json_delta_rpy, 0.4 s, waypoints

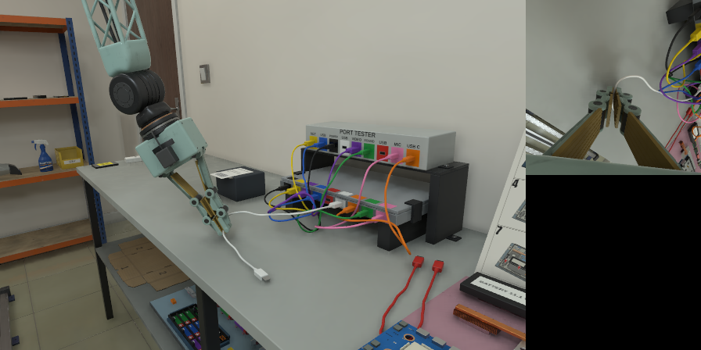R 632 -238 38, 34 -33 -88, 63 -61 48, 2. Camera 268 -917 343, 56 79 -25, 81 -59 -4

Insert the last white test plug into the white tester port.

{"arm": {"position": {"x": -0.1, "y": -0.5, "z": 0.4}, "rotation": {"roll": 0.3, "pitch": 0.4, "yaw": -0.7}, "grip": 0.19}}
